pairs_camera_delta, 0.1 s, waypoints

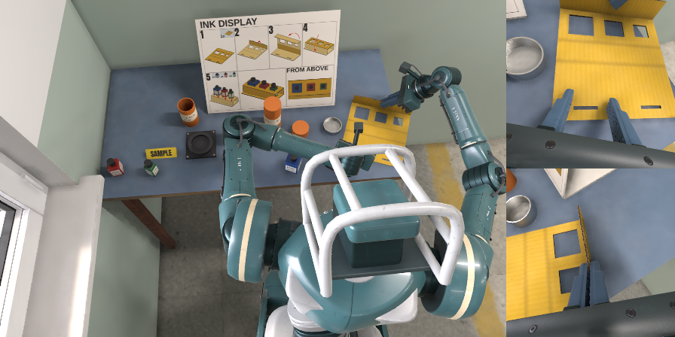R 423 -210 1254, -53 19 82, 29 -87 39, 2. L 322 -58 1205, 35 -20 92, 87 42 -24, 48. Base. Camera 1094, -4 -43 -90

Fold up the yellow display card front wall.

R: position x=-2 y=+6 z=-1 rotation rx=+12.1 ry=+3.1 rz=-1.9 grip=-2 | L: position x=+1 y=+7 z=+16 rotation rx=-1.4 ry=-1.5 rz=+0.1 | base forward=+0 left=+0 turn_left=+0.0
